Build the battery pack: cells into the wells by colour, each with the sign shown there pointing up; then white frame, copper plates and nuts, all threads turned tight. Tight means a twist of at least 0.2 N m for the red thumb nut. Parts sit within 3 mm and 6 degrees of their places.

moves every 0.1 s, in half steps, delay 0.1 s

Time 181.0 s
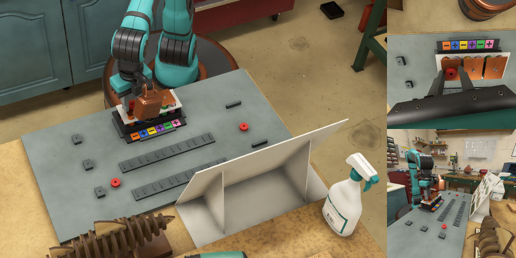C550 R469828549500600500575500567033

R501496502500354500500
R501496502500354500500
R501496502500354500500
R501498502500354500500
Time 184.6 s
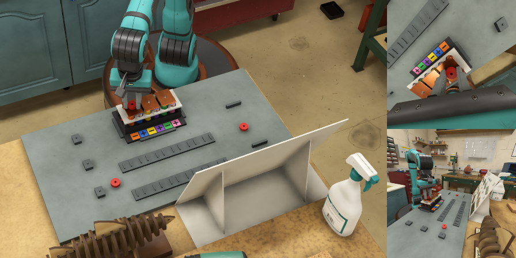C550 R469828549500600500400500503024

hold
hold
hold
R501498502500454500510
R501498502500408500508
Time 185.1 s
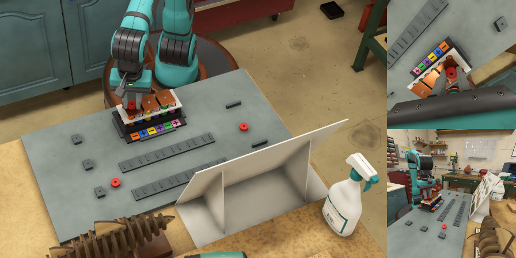C550 R469828549500600500400500503024

R501498502500370500500
R501496502500358500500
R501496502500356502500
R501496502498354501500
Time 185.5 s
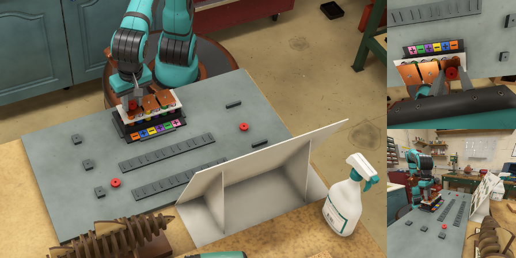C550 R469828549500600500420500440032

R501498502498354501500
R501498502500354500500
R501498502500354500500
R501496502500354500500
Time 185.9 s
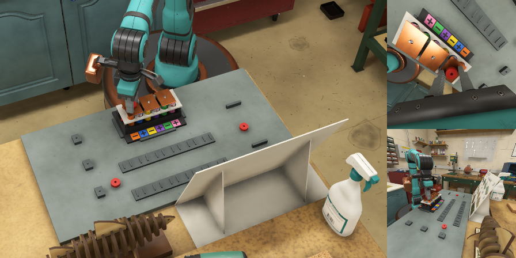C550 R469828549500600500489500401032

R501496502500354500500
R501496502498354500500
R501498502498354500500
R501498502498354500500
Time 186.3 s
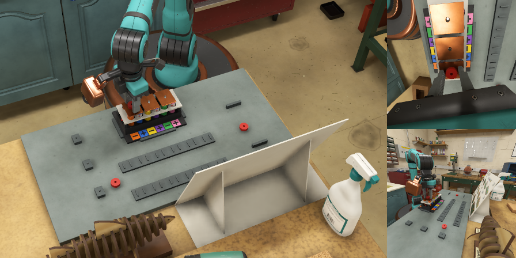C550 R469828549500600500565500424032

R501498502500354502500
R501496502500354502500
R501496502500354500500
R501496502500354500500
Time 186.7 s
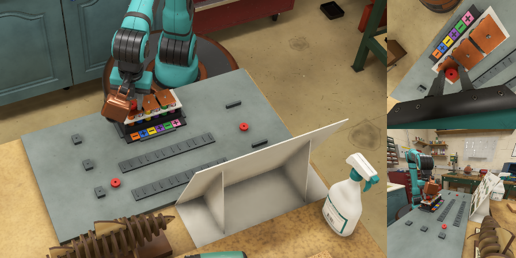C550 R469828549499600500600501495032

R500498502500354500500
R501498502500354500500
R501498502500354500500
R501496502500354498500
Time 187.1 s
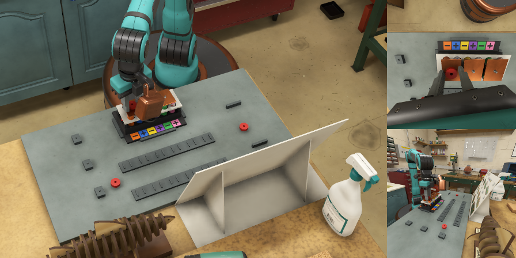C550 R469828549499600500572501570032

R501496502500354498500
R500498502500354500500
R501498502500354500500
R501498502500354500468
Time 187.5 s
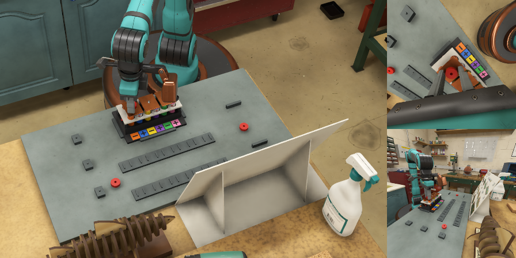C550 R469828549500600500498500600032

R501496502500410500500
R501498502500498500500
R501498502500580500500
R501498502500628500500
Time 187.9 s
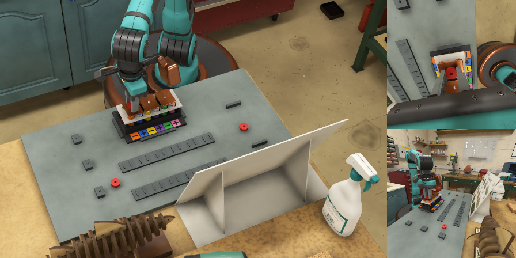C550 R469828549500600500459500591024

R501498502500642500500
R501498502500646500500
R501498502500646500500
R501498502500646500500
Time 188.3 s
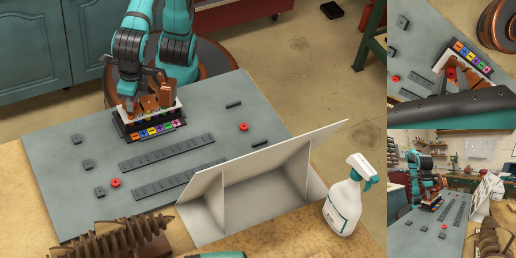C550 R469828549500600500525500597024

R501498502500646500500
R501498502500646500500
R501498502500646500500
R501498502500646500500
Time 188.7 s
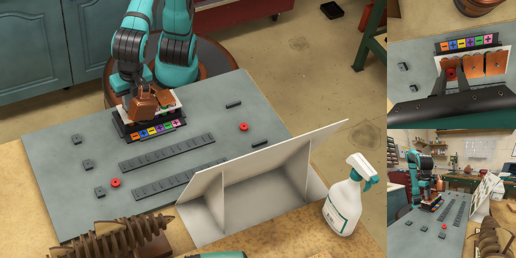C550 R469828549500600500592500539024

R501498502500646500500
R501498502500646500500
R501498502500646500500
R501498502500646500500
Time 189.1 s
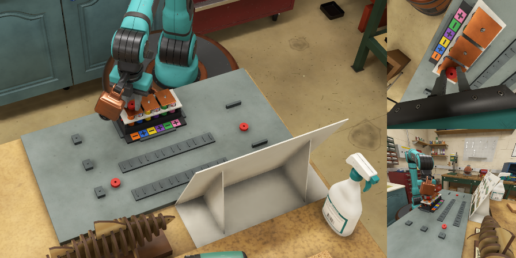C550 R469828549500600500591500460024

R501498502500646500500
R501498502500646500500
R501498502498648500500
R501498502498648500500
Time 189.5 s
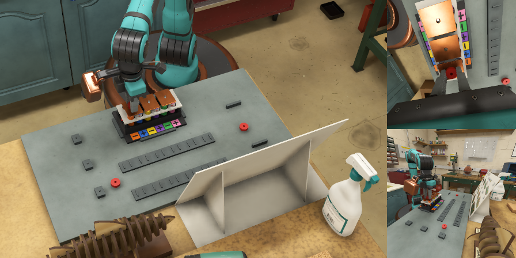C550 R469828549500600500533500406024

R501498502498646500500
R501498502500646500500
R501498502500646500500
R501498502500646500500
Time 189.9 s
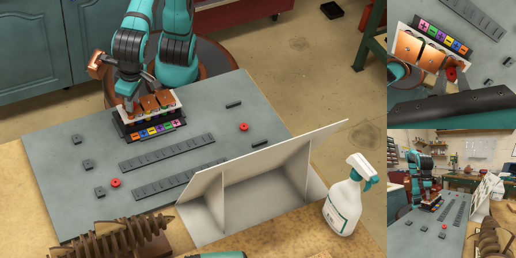C550 R469828549500600500454500411023

R501498502498646500500
R501498502498646500500
R502498500498634500500
R502498500500592500500
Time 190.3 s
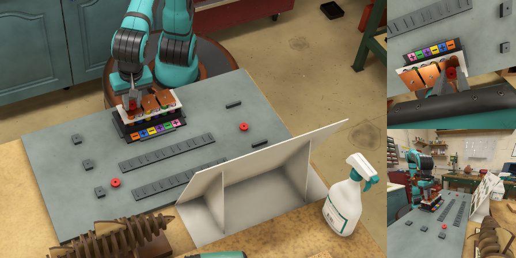C550 R469828549500600500407500464023

R502498500500548500500
hold
hold
hold
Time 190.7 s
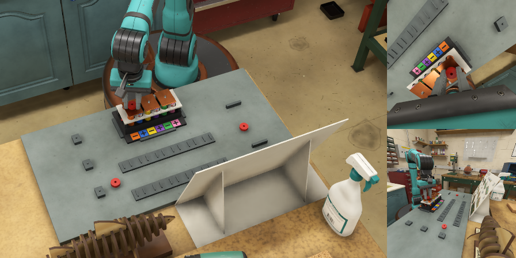C550 R469828549500600500400500504023

R501498502498454500510
R501498502498408500509
R501498502500370500500
R501496502500358500500
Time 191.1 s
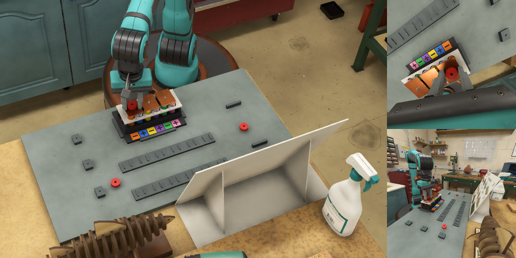C550 R469828549500600500403500476032

R501496502500354500500
R501496502500354500500
R501496502500354500500
R501498502500354502500
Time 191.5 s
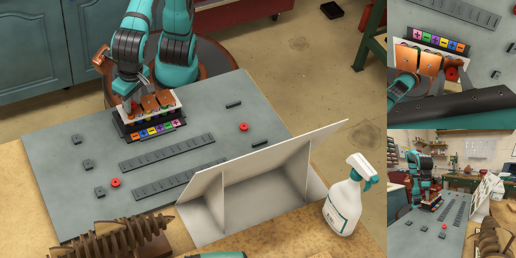C550 R469828549500600500442500419032

R501498502498354501500
R501498502498354501500
R501496502500354500500
R501496502500354500500
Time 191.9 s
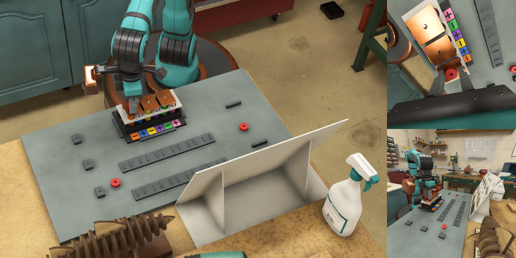C550 R469828549500600500529500404032

R501498502500354500500
R501498502498354500500
R501498502498354500500
R501496502500354500500
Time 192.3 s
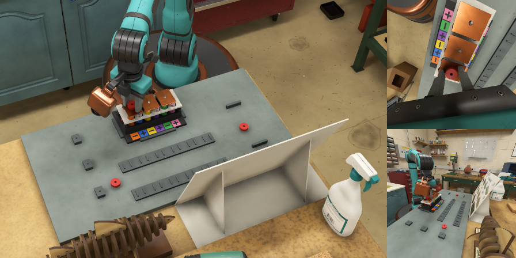C550 R469828549500600500590500456032

R501496502500354500500
R501496502500354500500
R501498502500354500500
R501498502500354500500
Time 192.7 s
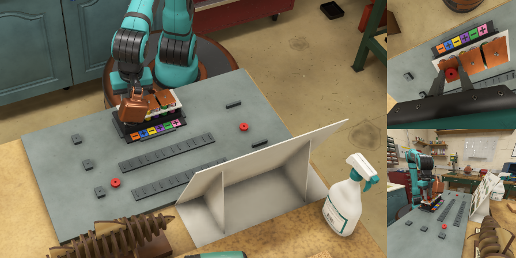C550 R469828549500600500594500535032

R501498502500354500500
R500496502500354500500
R500496502500354500500
R500496502500354500500
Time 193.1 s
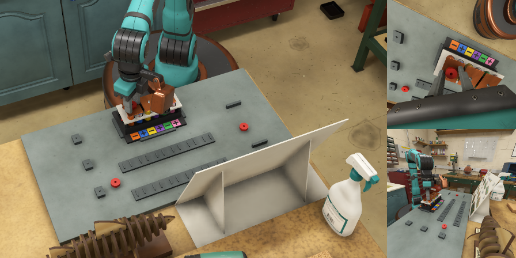C550 R469828549500600500538500592032

R501498502500354500500
R501498502500354500468
R501498502500410500500
R501498502500498500500
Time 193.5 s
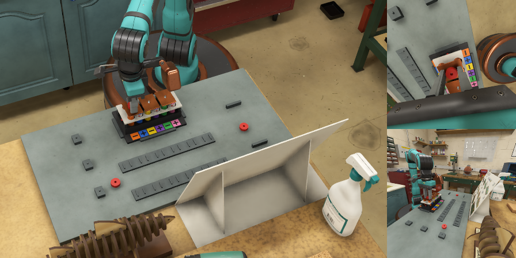C550 R469828549500600499468501595029

R501498502500580500500
R501498502500628500500
R501498502500642500500
R501498502500646498500
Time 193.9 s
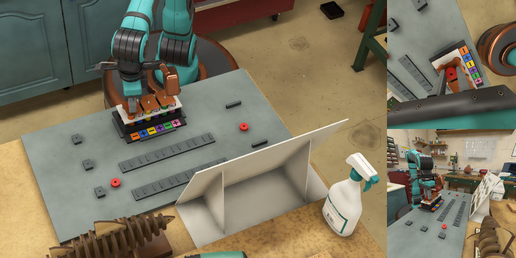C550 R469828549500600499484500599025

R501498502500646498500
R501498502500646498500
R501498502500646500500
R501498502500646500500
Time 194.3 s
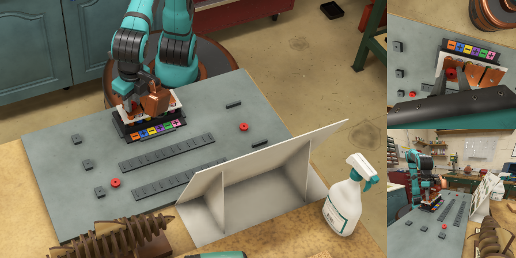C550 R469828549500600500569500572025

R501498502500646500500
R501498502500646500500
R501498502500646500500
R501498502500648500500
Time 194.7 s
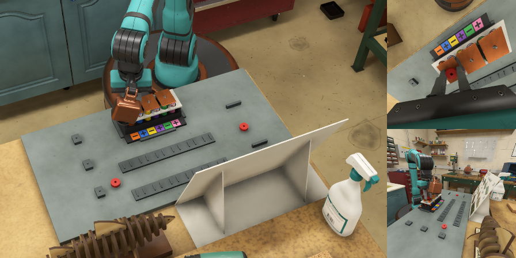C550 R469828549500600500600500510025

R501498502500648500500
R501498502498646500500
R501498502498646500500
R501498502498646500500
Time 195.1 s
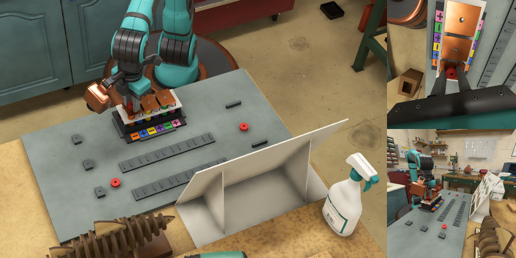C550 R469828549500600500568500426025

R501498502500646500500
R501498502500646500500
R501498502500646500500
R501496502500646500500
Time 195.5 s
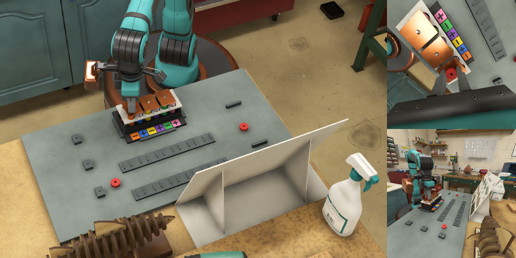C550 R469828549500600500493500400025

R501496502500646500500
R501496502500646500500
R501496502500648500500
R501496502500648500500
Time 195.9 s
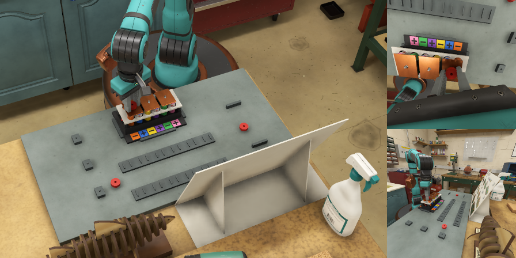C550 R469828549500600500422500437025

R501496502500634500500
R501496502500592500500
hold
R501496502500518500500
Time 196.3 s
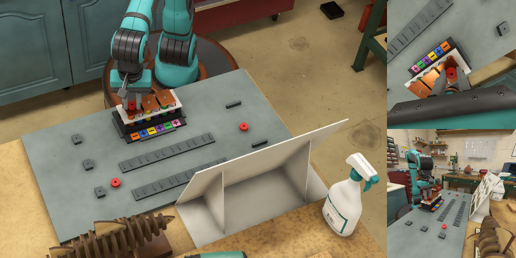C550 R469828549500600500400500499025

hold
hold
R501496502500456500510
R501496502500410500508
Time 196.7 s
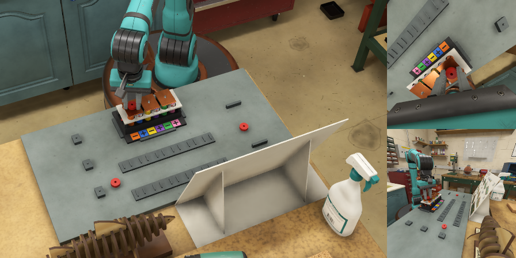C550 R469828549500600500400500503027

R501498502500372500500
R501498502500360502500
R501498502500356502500
R501496502498354501500
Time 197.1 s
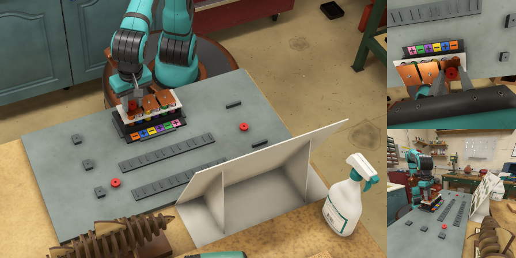C550 R469828549500600500420500440033

R501498502500354500500
R501498502500354500500
R501498502500354500500
R501496502500354500500
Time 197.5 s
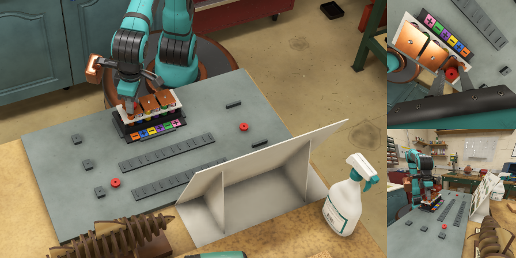C550 R469828549500600500478500402033

R501496502498356500500
R501496502498356500500
R501498502498360500467
R501498502500422502500
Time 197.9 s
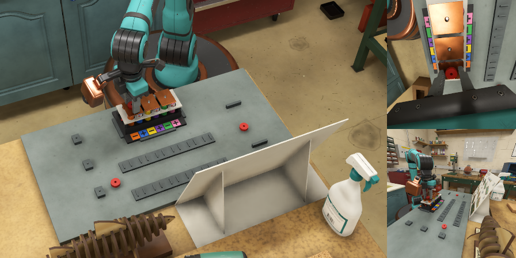C550 R469828549500600500564500423033

R501498502500504502500
R501498502500580500500
R501498502500618500500
R501498502500628500500
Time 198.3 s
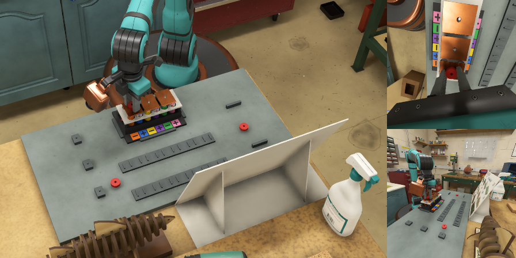C550 R469828549500600500565500424025

R501498502500624500500
R501498502500614500500
R501498502500602500500
R501498502500578500500
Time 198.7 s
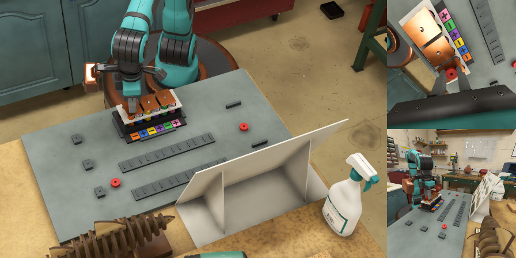C550 R469828549500600500504500400025

R501498502500552500500
R501498502500534500500
R501498502500526500500
R501498502500524500500
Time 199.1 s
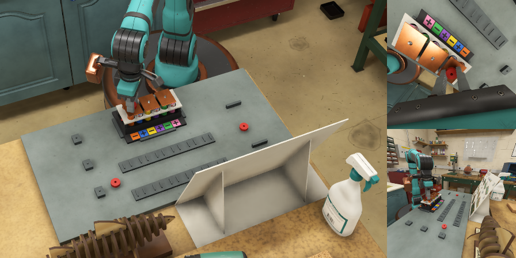C550 R469828549500600500475500403023

R501498502500524500500
R501498502500526500500
R501498502500526500500
R501498502500524500500
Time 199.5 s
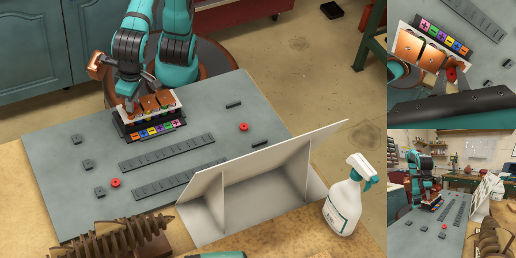C550 R469828549500600500464500407023

R501498502500524500500
R501498502500524500500
R501498502500496500500
hold
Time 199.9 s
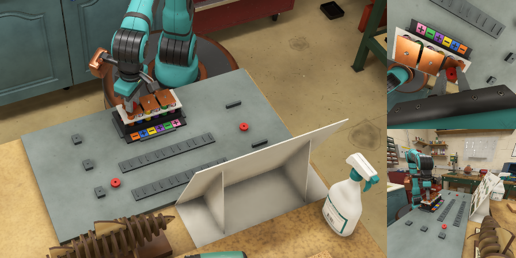C550 R469828549500600500454500411023

hold
hold
hold
R501498502500496500510
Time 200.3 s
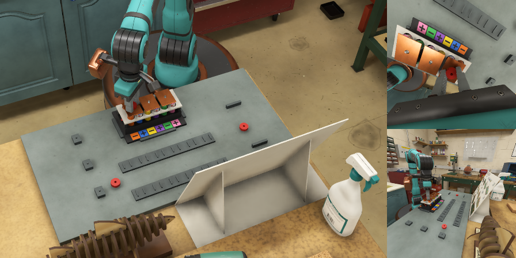C550 R469828549500600500458500409023

hold
hold
R501496502
hold
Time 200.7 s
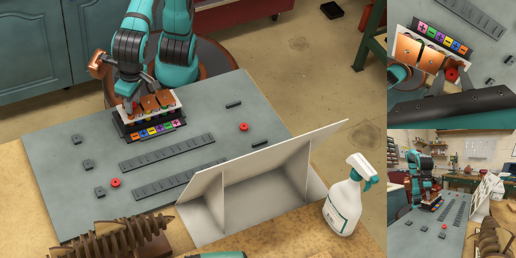C550 R469828549500600500459500409033

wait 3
R501478502
R500460498500496500500
R497456479500470500500
R494470455500440502507
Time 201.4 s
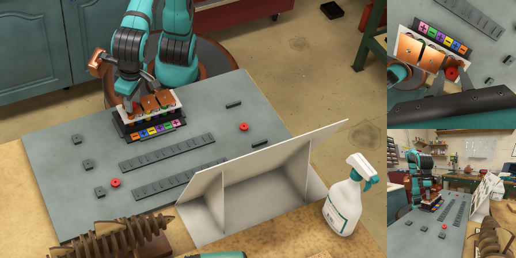C550 R469826549500600500460500409033

R490484430500408502500
R487492415500388500500
R485492408500374500500
R485496406498364500500
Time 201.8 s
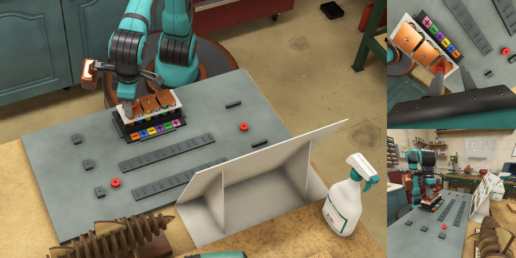C550 R468822540500600500500500400040

R485502406498358500500
R487510408498356500500
R486520410498356500500
R488530413498356500500
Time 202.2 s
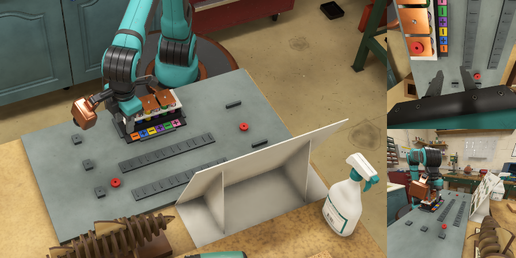C550 R465822524500600500570500428040

R487538417498362500500
R486544419500368502500
R486548419500380502500
R488548419500394500500
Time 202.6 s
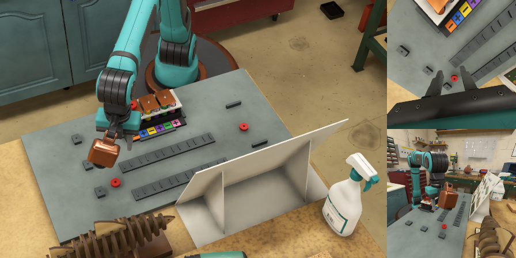C550 R463828510500600500600500498040

R489544427498426500500
R490536438
R493522459498486500500
hold
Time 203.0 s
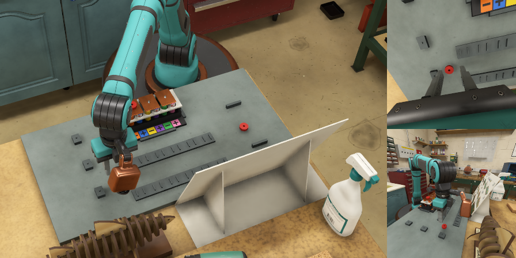C550 R461836497500600500589500545040

hold
R501498502
hold
hold
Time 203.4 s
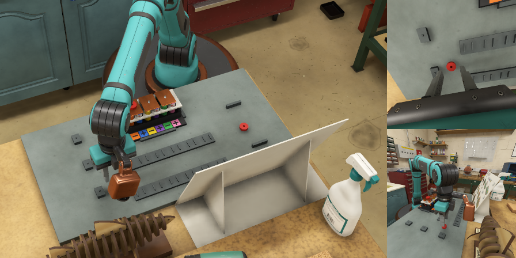C550 R460838495500600500589500546040

R501518502
R501536502
R501548502
R502544500
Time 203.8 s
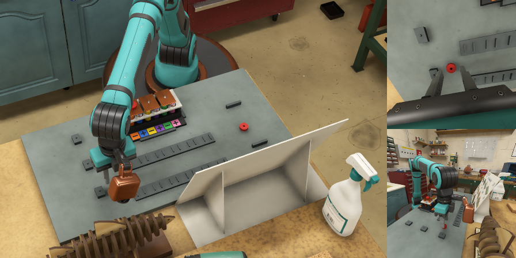C550 R460841495500600500589500546040

R501528502
R501514502500500500460
hold
hold
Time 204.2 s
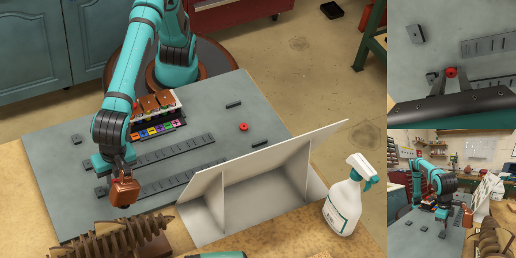C550 R460846495500600500589500546024

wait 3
R504476509
R510454519500494500500
R524434547500472500500
R536428572500444502500
